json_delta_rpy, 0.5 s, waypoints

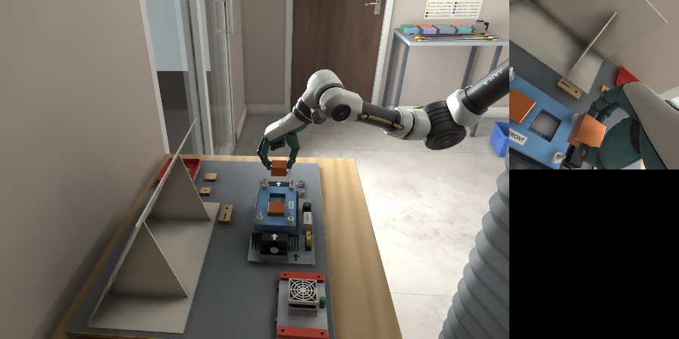R 503 -415 983, 0 0 -100, 95 -31 0, 34, tips 15 24 124, 24 72 125, 6 72 125, -10 43 56, -22 41 51. Base. Camera 728 378 1466, -17 -84 -52, -98 21 -2

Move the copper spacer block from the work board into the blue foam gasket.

{"arm": {"position": {"x": 18.1, "y": 45.9, "z": -22.7}, "rotation": {"roll": 0.0, "pitch": 0.0, "yaw": 0.1}, "grip": 0.20, "thumb": {"thumb_x": 3.8, "thumb_y": 36.9, "thumb_z": -15.1}, "index": {"index_x": -2.2, "index_y": -20.7, "index_z": -6.0}, "middle": {"middle_x": -0.8, "middle_y": -19.8, "middle_z": -7.3}, "ring": {"ring_x": -0.1, "ring_y": 0.3, "ring_z": -0.3}, "little": {"little_x": 0.4, "little_y": 0.0, "little_z": 0.1}}, "base": {"forward": 0.0, "left": -0.1, "turn_left": 0.0}}
